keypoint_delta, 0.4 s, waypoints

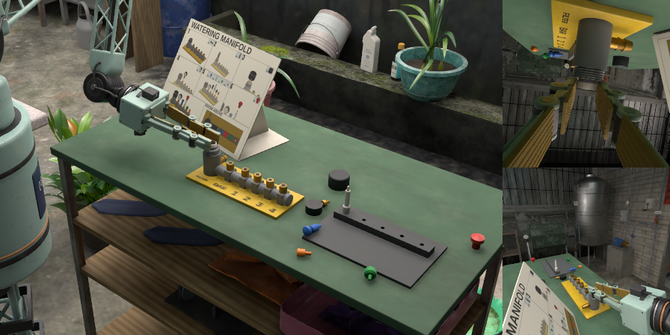R -111 869 1581, 86 21 -47, 48 0 88, 31. Base. Camera 976, 0 52 86, 100 -1 0

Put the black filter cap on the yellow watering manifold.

R493483503501507503500506503 B500500500
